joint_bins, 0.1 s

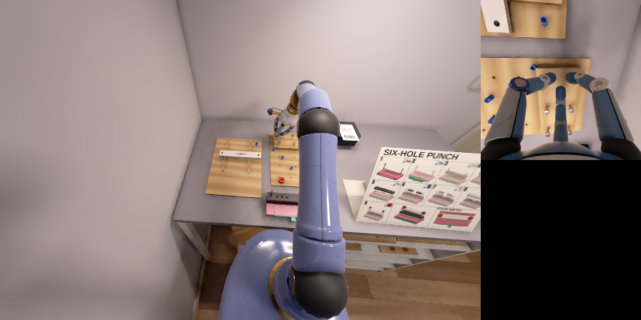R joints -1 55 -11 57 26 67 13, 692 21 82, 9 24 -97, 89 -46 -3, 18, tips 0 -17 146, 15 8 147, -15 8 147. Torso joints 595. Base. Head 5 52. Camera 15 157 703, 62 5 -78, 8 -100 0

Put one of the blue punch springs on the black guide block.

128 128 128 128 128 128 128 33 128 128 128 128 128 128 128 128 128 128 128 119 128 128 128
